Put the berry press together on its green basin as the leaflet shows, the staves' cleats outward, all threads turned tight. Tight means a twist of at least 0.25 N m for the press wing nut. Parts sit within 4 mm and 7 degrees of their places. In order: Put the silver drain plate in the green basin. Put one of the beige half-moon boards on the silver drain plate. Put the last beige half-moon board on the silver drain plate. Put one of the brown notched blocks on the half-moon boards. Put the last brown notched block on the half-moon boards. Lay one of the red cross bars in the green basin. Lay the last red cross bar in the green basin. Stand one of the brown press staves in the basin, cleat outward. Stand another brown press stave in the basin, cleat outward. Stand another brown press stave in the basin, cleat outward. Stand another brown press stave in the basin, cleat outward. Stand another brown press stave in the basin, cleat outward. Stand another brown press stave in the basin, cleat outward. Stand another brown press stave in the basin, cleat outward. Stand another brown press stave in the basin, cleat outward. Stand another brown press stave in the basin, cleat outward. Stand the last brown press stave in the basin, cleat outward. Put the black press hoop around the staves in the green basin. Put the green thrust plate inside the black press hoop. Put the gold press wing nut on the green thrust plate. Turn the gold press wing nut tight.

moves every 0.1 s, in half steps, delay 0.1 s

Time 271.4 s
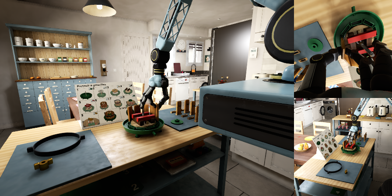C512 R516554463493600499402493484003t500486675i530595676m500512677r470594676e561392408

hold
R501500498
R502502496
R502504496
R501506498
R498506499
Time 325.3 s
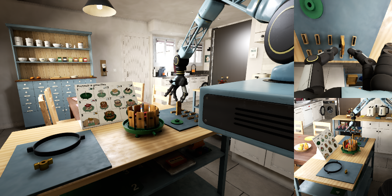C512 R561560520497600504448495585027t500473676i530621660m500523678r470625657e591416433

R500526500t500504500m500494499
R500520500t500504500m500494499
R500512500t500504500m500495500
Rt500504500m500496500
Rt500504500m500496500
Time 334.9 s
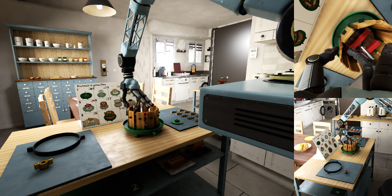C512 R478559468507600498589493456026t500474676i530622659m500523678r470625657e514410396

R497486501
R495476502
R494464503
R496460503
R497464501
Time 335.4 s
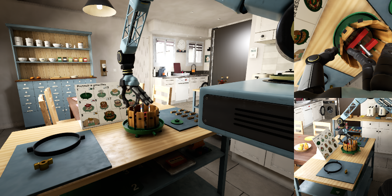C512 R477553469507600498589493456026t500474676i530622659m500523678r470625657e515408395

R500472500
R499484502
hold
hold
hold
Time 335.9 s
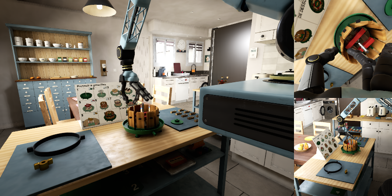C512 R476548469507600498589493456026t500474676i530622659m500523678r470625657e516405393

hold
hold
hold
hold
hold
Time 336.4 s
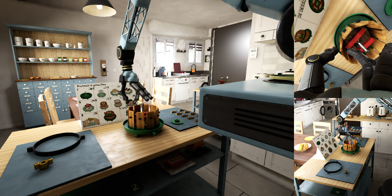C512 R476549469507600498589493456026t500474676i530622659m500523678r470625657e516405393

hold
hold
hold
hold
hold
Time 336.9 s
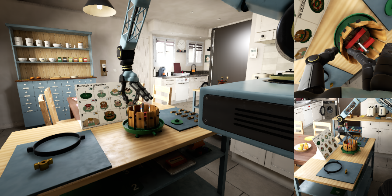C512 R476549469507600498589493456026t500474676i530622659m500523678r470625657e516405393

R483498489500498500500t500501500m500499500
R464496474
R434494454501496503500
R412492440501494503500
R392490427501492503500
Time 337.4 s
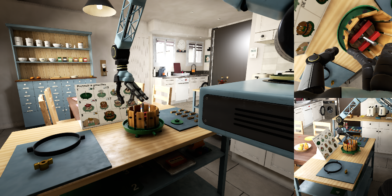C512 R467548463506600498590494458025t500475676i530622659m500523678r470625657e513405390

R382492419501492503500
R378494417501492503500e457514457
R380496418501494503500e457520461
R378498419501494503500
R377500417501492503500
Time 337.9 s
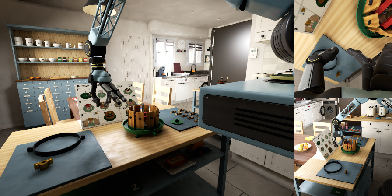C512 R437546443504600500593496463024t500475676i530622659m500522678r470625657e502408378

R377500417500492504500
R380502418500492504500
R385518423500492504500
R393544425501492503500
R414582441500492504500
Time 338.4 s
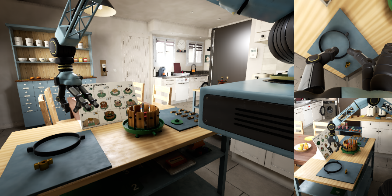C512 R406548422502600500595498470024t500475676i530622659m500522678r470625657e489419367

R438608458500492504500
R465608477500494504500e465574511
R478590486500496504500
R489566494
R495550497
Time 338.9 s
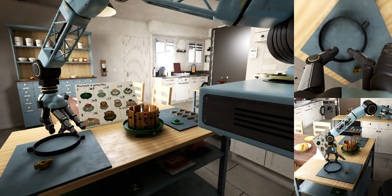C512 R393572413501600500597499475024t500475676i530622659m500522678r470625657e478438366

R498528499
hold
hold
hold
Rm500501500
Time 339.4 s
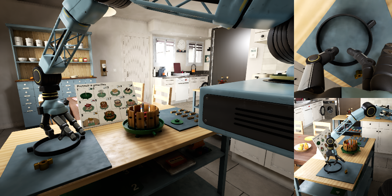C512 R393577413500600500597500475024t500475676i530622659m500522678r470625657e477442367

Rt500486503i500503497m500515503r500499500
Rt500452503m500545503r500497502
Rt500424491i500500499m500571494r500496502
Rt500420478i500497500m500572485r500496502
Rt500443476m500548484r500497501
Rm500531483
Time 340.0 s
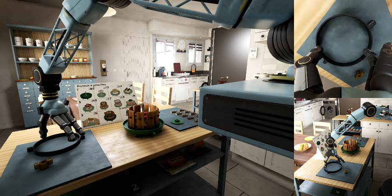C512 R393577413500600500597500475152t500412674i530620662m500587677r470620660e477442367

Rt500489492
Rt500494496
hold
Rt500497497
R504508502
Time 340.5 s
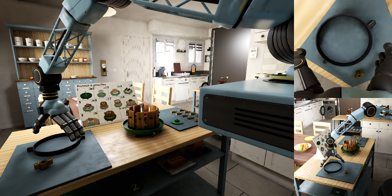C512 R393577413500600500597500475152t500381657i530618660m500617661r470618660e477442367

R507520504500498500500
R507532504
R505536503500498500500
R502534501
R501524503
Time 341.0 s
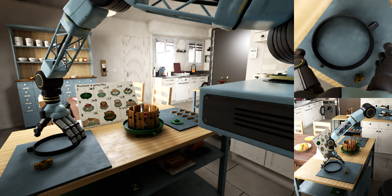C512 R394582414500600500597500476152t500381656i530618660m500617661r470618660e476445368

R500516500
hold
hold
hold
hold
